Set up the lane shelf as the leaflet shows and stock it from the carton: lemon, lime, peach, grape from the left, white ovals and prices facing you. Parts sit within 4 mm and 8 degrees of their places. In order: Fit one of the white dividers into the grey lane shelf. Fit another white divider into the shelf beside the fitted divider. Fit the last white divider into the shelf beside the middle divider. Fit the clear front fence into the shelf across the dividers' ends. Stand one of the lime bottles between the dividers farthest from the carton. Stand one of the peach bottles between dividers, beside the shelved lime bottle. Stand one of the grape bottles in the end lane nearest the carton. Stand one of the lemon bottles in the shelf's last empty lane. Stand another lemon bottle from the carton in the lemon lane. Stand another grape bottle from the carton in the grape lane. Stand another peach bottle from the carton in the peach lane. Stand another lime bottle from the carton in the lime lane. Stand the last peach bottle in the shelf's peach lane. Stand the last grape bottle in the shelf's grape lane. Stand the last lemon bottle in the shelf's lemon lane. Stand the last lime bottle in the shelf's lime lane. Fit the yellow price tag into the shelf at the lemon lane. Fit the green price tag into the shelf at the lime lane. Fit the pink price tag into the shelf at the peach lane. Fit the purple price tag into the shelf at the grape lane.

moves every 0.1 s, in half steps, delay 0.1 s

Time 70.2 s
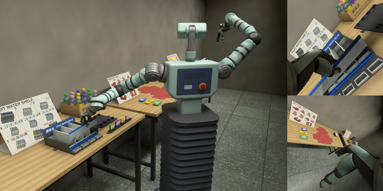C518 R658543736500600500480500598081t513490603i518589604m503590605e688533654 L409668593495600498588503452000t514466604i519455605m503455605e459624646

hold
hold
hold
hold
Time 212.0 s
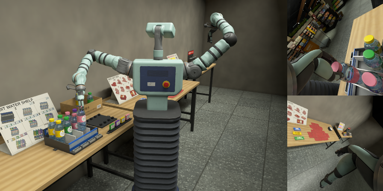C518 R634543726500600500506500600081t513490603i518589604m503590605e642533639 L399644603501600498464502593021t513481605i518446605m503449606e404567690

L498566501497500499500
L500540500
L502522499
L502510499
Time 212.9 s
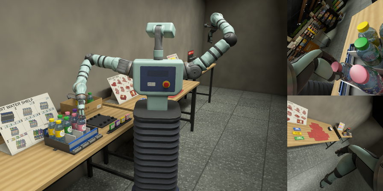C518 R634543726500600500506500600081t513490603i518589604m503590605e642533639 L399656603501600497464503593020t513480605i518446605m503449606e401573687

hold
L502490499
L502482499
hold
L501494502
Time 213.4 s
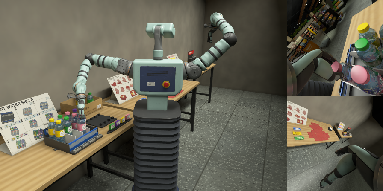C518 R633543726500600500506500600081t513490603i518589604m503590605e642533639 L399655603501600497464503593021t513481605i518446605m503449606e402572687

L501500502
L500502500
L499504498
L502504499e496492491
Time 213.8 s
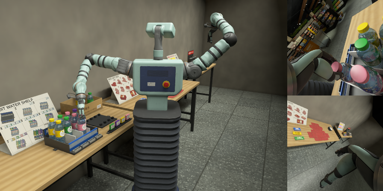C518 R633543726500600500506500600081t513490603i518589604m503590605e642533639 L399655603501600497464503593021t513481605i518446605m503449606e402573687

L502500499e497492493
Le500498500
hold
hold
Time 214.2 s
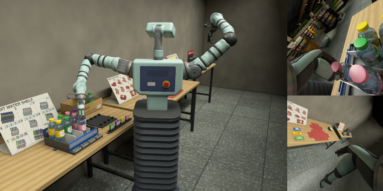C518 R634543726500600500506500600081t513490603i518589604m503590605e642533639 L399656603501600497464503593020t513480605i518447605m503449605e401572686

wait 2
Lt501495499i500504499m500500499
L502496499t500498500i500501500m500500499
L502494499t500501500i500499500m500499500
Lt500502500i500499500m500499501
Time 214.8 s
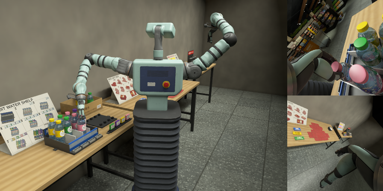C518 R633543726500600500506500600081t513490603i518589604m503590605e642533639 L399656603501600497464503593021t513481605i518446606m503448605e401572686

L500494500t500502500i500498500m500498501
L500490500t500502500i500498500m500497500
L502478499t500505500i500493500m500493500
L501464502500502500500t500511499i500487499m500487499
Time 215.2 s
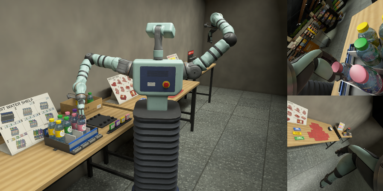C518 R633543726500600500506500600081t513490603i518589604m503590605e642533639 L399655603501600497464503593026t513483605i518443606m503446606e401572687

L495454522500510500500t500509499m500488499
L488452545500518500500t500503500i500494500m500492500
L479466574503528501500t500498500
L471484595503536501500i500501500
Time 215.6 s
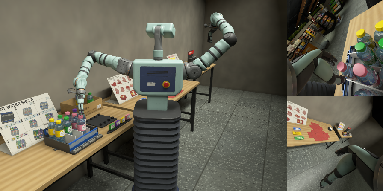C518 R633543726500600500506500600081t513490603i518589604m503590605e642533639 L397646610501600497473503596047t512492604i518431605m503433605e410566698

L470492602500538500500
L470496604500538500500
L468498603502538499500e572490551
L467498601502538499500e570490543
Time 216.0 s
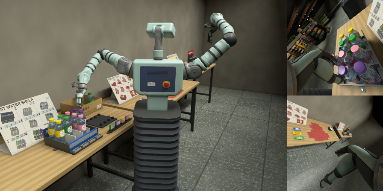C518 R634543727500600500506500600081t513490603i518589604m503590605e642533639 L390645633500600497502503600044t513489604i518432605m503433605e427564713

L469498600503538501500e570494538
L469498600503538501500e564498530
L470496602502538499500e556498523
L470498602502538499500e553502520
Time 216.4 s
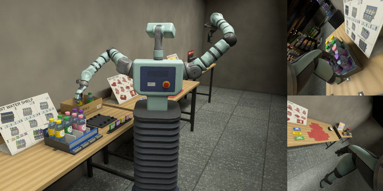C518 R634543726500600500506500600081t513490603i518589604m503590605e642533639 L383644656499600498531502595044t513489604i518432605m503433605e442564720

L467496601503538501500e547502516
L468498598503538501500e535500510
L468498598502540499500e530500508
L467498601500540500500e522502505
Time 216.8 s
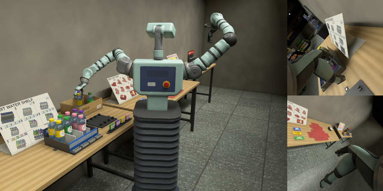C518 R634543727500600500506500600081t513490603i518589604m503590605e642533639 L376644679499600499558501582044t513489604i518432605m503433605e451565723

L467498601503538501500e518506505
L469498600503538501500e508508503
L469498600502538499500e503504501
L467498601502538499500e494508501
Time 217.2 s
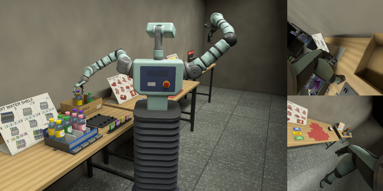C518 R634543726500600500506500600081t513490603i518589604m503590605e642533639 L369644702499600499579501561044t513489604i518432605m503433605e453567724

L466498599503538501500e488508499
L466496599503538501500
L466498599502540499500
L466496599503540501500
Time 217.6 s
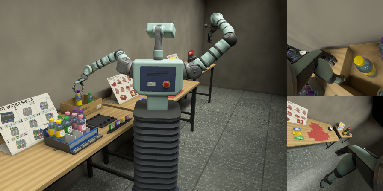C518 R634543726500600500506500600081t513490603i518589604m503590605e642533639 L362644725500600499593501535044t513489604i518432605m503433605e450570723

L466496599503538501500
L465500597503538501500e462546493
L468508589504536500500e458558491
L473518576504532498500e455558483
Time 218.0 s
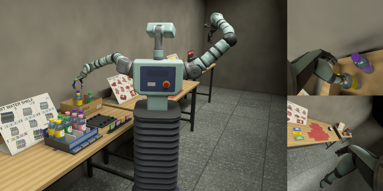C518 R634543726500600500506500600081t513490603i518589604m503590605e642533639 L355645748499600499600501507044t513489604i518432605m503433605e443580722

L480524549503522501500e467552485
L489528520503510501500
L495516504
hold
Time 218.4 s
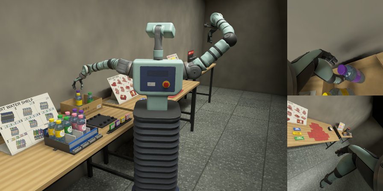C518 R633543727500600500506500600081t513490603i518589604m503590605e642533639 L352650758500600499600500493044t513489604i518432605m503433605e437588719

hold
hold
hold
hold
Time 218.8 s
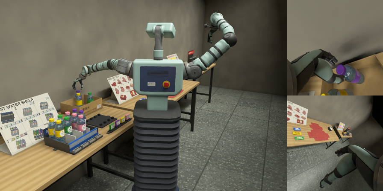C518 R634543726500600500506500600081t513490603i518589604m503590605e642533639 L352650758500600500600500494044t513489604i518432605m503433605e437588719

hold
L498498496
hold
L500498496
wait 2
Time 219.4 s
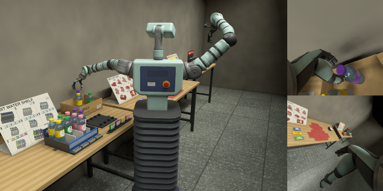C518 R634543726500600500506500600081t513490603i518589604m503590605e642533639 L352651757500600500600500494044t513489604i518432605m503433605e437588719

L498522496t500497500i500503500m500503500
L496544495t500495500i500505500m500505500
L496536495m500505500
L498516496500500500500t500496500i500505500m500505500
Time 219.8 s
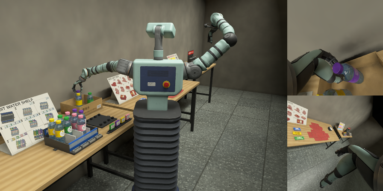C518 R634543726500600500506500600081t513490603i518589604m503590605e642533639 L351658757500600500600500494036t513485604i518436605m503437605e435593717

Lt500496500i500505500m500505500
L501498497t500496500m500506500
Lt500496500i500504500m500506500
Lt500496500i500504500m500506500
